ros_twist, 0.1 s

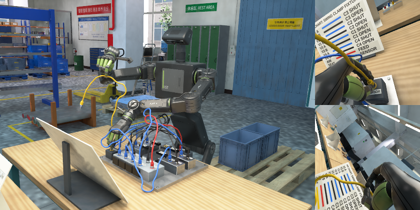R 636 -16 428, 57 23 -79, 56 60 57, 0, tips 18 36 107, 19 51 108, 7 45 63, -10 43 56, -22 42 51. L 610 4 85, 15 -15 -98, -98 -18 -12, 5, tips 16 -37 124, 25 -58 126, 6 -55 125, -10 -43 56, -22 -42 51. Base. Camera 1553 1011 612, -77 -60 -23, -62 79 3

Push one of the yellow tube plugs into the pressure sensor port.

right_twist: {linear: {x: 0.000, y: 0.000, z: 0.000}, angular: {x: 0.00, y: 0.00, z: 0.00}}
right_gripper: {position: 0.000}
right_thumb: {thumb_x: 0.000, thumb_y: 0.000, thumb_z: 0.000}
right_index: {index_x: 0.000, index_y: 0.000, index_z: 0.000}
right_middle: {middle_x: 0.000, middle_y: 0.000, middle_z: 0.000}
right_ring: {ring_x: 0.000, ring_y: 0.000, ring_z: 0.000}
right_little: {little_x: 0.000, little_y: 0.000, little_z: 0.000}
left_twist: {linear: {x: 0.003, y: -0.003, z: 0.010}, angular: {x: 0.00, y: 0.00, z: 0.00}}
left_gripper: {position: 0.000}
left_thumb: {thumb_x: 0.000, thumb_y: 0.000, thumb_z: 0.000}
left_index: {index_x: 0.000, index_y: 0.000, index_z: 0.000}
left_middle: {middle_x: 0.000, middle_y: 0.000, middle_z: 0.000}
left_ring: {ring_x: 0.000, ring_y: 0.000, ring_z: 0.000}
left_little: {little_x: 0.000, little_y: 0.000, little_z: 0.000}
cmd_vel: {linear: {x: 0.000, y: 0.000}, angular: {z: 0.00}}
